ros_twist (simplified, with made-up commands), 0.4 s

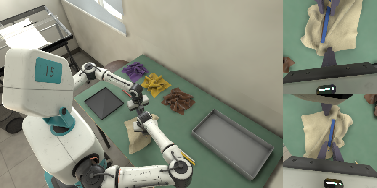R 413 -107 28, 15 18 -97, 78 -63 0, 22. L 473 21 13, 0 0 -100, -94 34 0, 0. Base. Camera 82 -532 1025, 40 52 -76, 74 -67 -7

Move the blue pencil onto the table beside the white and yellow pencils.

right_twist: {linear: {x: 0.007, y: 0.005, z: -0.012}, angular: {x: 0.00, y: 0.00, z: 0.00}}
right_gripper: {position: 0.022}
left_twist: {linear: {x: 0.000, y: 0.000, z: 0.000}, angular: {x: 0.00, y: 0.00, z: 0.00}}
left_gripper: {position: 0.000}
cmd_vel: {linear: {x: 0.000, y: 0.000}, angular: {z: 0.000}}
